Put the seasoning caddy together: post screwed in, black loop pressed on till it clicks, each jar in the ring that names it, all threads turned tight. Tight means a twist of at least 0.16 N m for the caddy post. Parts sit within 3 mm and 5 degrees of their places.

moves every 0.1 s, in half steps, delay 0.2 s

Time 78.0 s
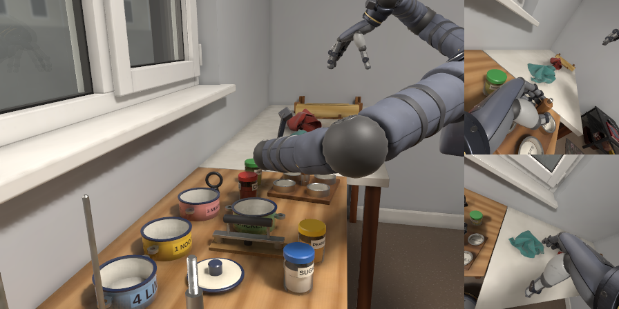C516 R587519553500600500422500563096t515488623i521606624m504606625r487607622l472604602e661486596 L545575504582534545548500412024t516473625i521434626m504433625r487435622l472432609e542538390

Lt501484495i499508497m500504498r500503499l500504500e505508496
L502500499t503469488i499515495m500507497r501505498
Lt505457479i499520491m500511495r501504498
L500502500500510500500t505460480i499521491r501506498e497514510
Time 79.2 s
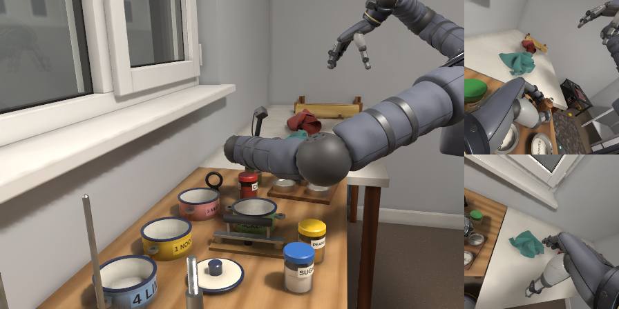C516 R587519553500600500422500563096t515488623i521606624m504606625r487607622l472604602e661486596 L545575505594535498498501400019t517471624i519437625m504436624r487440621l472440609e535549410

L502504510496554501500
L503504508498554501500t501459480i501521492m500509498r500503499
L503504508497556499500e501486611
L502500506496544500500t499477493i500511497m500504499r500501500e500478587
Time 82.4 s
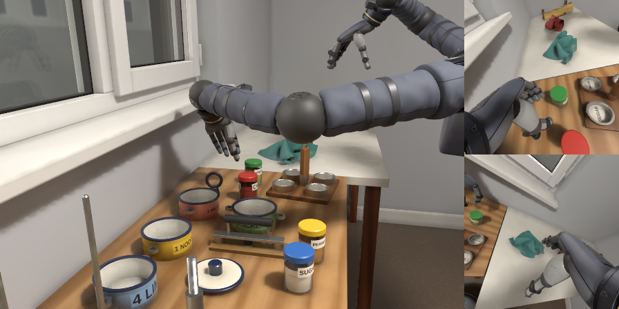C516 R587519553500600500422500563096t515488623i521606624m504606625r487607622l472604602e661486596 L496575509528596500504499400046t515484624i521423625m504423625r487422622l472420609e528533423

L459512481495480527500e505486473
L468508484497486520500
L479504489499490513500
L490502495498494507500
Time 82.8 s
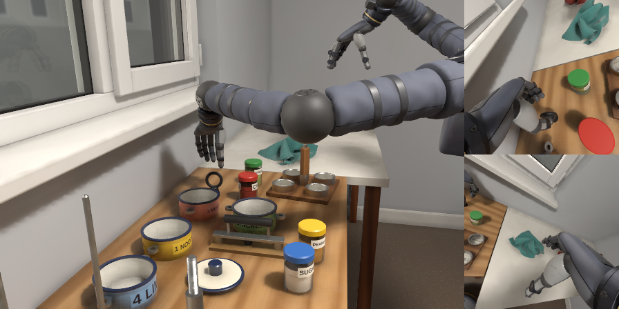C516 R587519553500600500422500563096t515488623i521606624m504606625r487607622l472604602e661486596 L484577505505600501521500402046t515484624i521423625m504423625r487422622l472420609e529531416

hold
L500500500
hold
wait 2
L500510500
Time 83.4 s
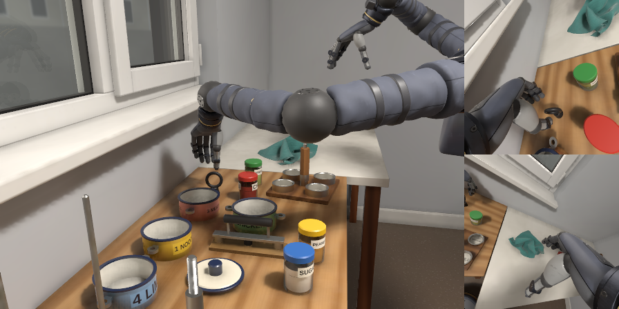C516 R587519553500600500422500563096t515488623i521606624m504606625r487607622l472604602e661486596 L482578504500600500524500403046t515484624i521423625m504423625r487422622l472420609e529530414

L500522500
L500536500499500503500
L499546498
L502552499
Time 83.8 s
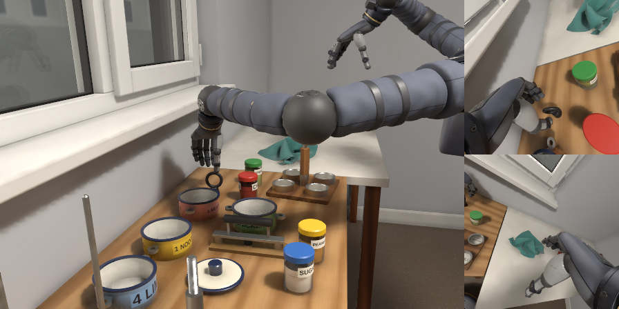C516 R587519553500600500422500563096t515488623i521606624m504606625r487607622l472604602e661486596 L482581504500600500524500403046t515484624i521423625m504423625r487422622l472420609e529531414

L502552499
L500546500
L500536500t500495500i500504500m500504500r500505500l500505500
L500524500i500505500m500505500l500506500
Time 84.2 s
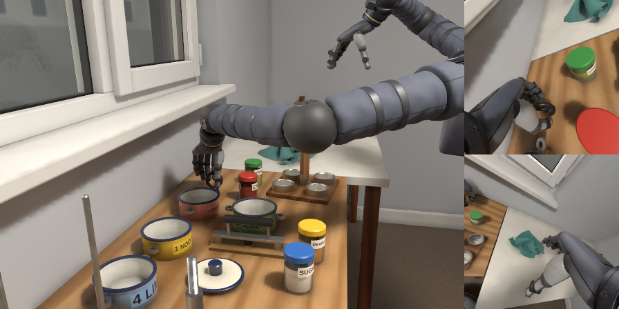C516 R587519553500600500422500563096t515488623i521606624m504606625r487607622l472604602e661486596 L482593504499600500525500403046t515484624i521423625m504423625r487422622l472420609e530535414

L500516500t500495500r500505500
L500508500t500496500i500505500m500505500r500506500l501506500
Lt500496500i500505500m500505500r500506500l501506500
Lt499496500i500505500r500506500
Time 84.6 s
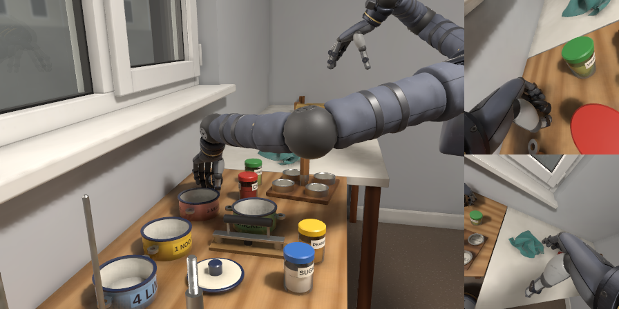C516 R587519553500600500422500563096t515488623i521606624m504606625r487607622l472604602e661486596 L482598504499600500524500403036t516479624i521428625m504428625r487427622l472426609e530538415

L502498499t499496500i500505500m500505500r500506500l500505500
Lt500496500i500505500m500505500r500506500l500505500
Lt500496500i500505500r500506500
Lt500495500i500505500m500505500r500506500l500505500
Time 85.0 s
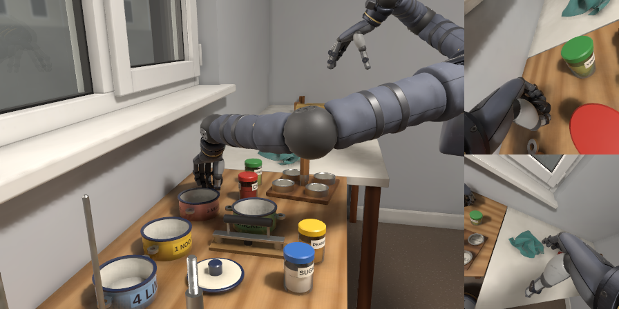C516 R587519553500600500422500563096t515488623i521606624m504606625r487607622l472604602e661486596 L482598504499600500524500403026t515475624i521434625m504434625r487435622l473433609e530538415

Lt500495500i500505500m500505500r500506500l500505500
Lt500500499i501500500m500505500r500506500l500505500
Lt500494498i500503499m500500499r500501500
Lt501485496i500507498m500501499
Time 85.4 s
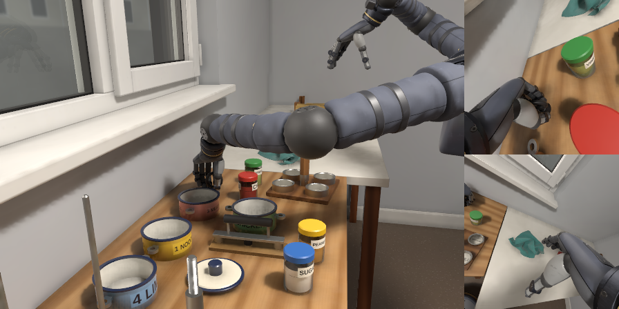C516 R587519553500600500422500563096t515488623i521606624m504606625r487607622l472604602e661486596 L482597504499600500524500403019t515473625i521438626m504438626r487443622l473439609e530538415

L500494500t502479494i499510497m500503498
L500486500t501485496i500508497
L500472500t501486496i499510497m500506498r500501500l500501500e497482497
L503458501
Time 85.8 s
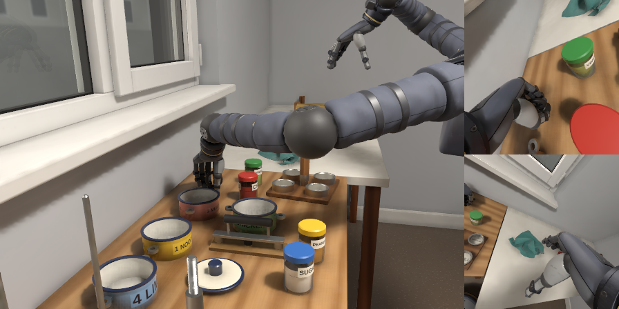C516 R587519553500600500422500563096t515488623i521606624m504606625r487607622l472604602e661486596 L482597504499600500524500403017t515469624i521438626m504437626r487443622l473441609e530538415

L511442502500494500500
L524430502500488500500
L539422501500480500500t501485495i500511496m501506497
L551420500499472498500t501483495i500512496m501507497
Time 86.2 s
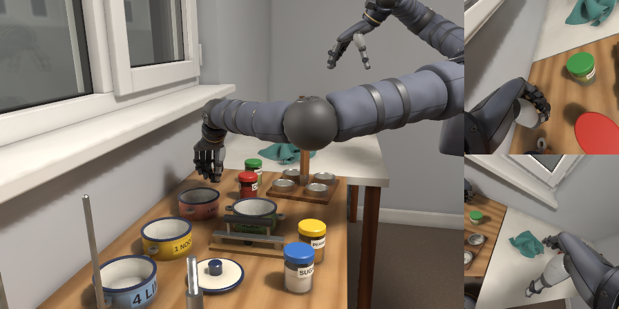C516 R587519553500600500422500563096t515488623i521606624m504606625r487607622l472604602e661486596 L484586504499600500528500404017t515469624i521438626m503438626r487444622l473442609e530534413

L566422501499464498500t501481494i500513496
L580430502500458500500t501480494
L586442502500454500500
L586456502499452498500m501508497
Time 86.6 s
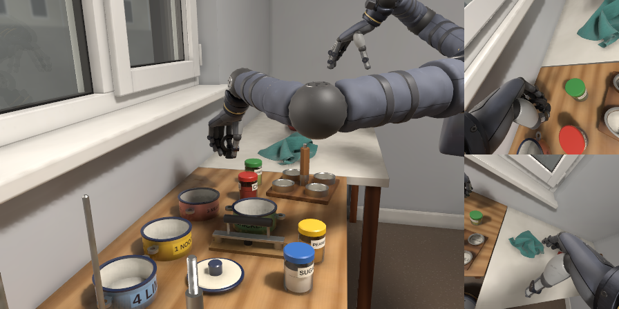C516 R587519553500600500422500563096t515488623i521606624m504606625r487607622l472604602e661486596 L497569504499600499549500413016t515469624i522439626m504438625r487444622l473442609e531527407

L587472504501452497500e492482520
L589484505501452497500
L589494503499452498500
L589500503499452498500
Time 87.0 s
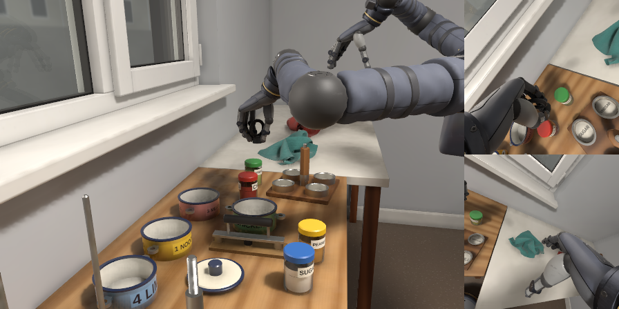C516 R587519553500600500422500563096t515488623i521606624m504606625r487607622l472604602e661486596 L516561504499600500577501436016t515469624i522439626m504437626r487444622l473442609e531523407

L585502505499454498500
L578502503497458499500e484494583
Re500500500 L567502503497466499500e491482574
L552504502499474498500e497472561
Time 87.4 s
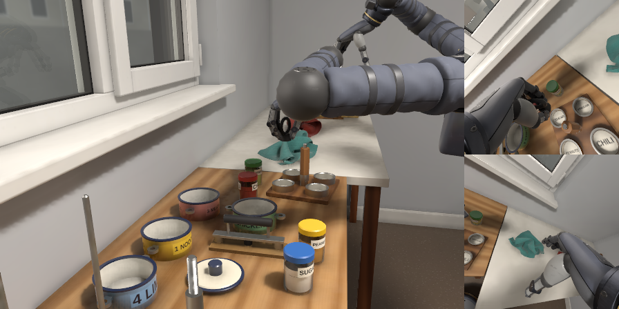C516 R587519553500600500422500563096t515488623i521606624m504606625r487607622l472604602e661486596 L535560505499600501594501467016t515469624i522439626m505437626r487444622l473442609e527522420

L534504500499482498500t503481494i498513495m500509496e501474542
L522502501497488499500e500480530
Le499486513
hold
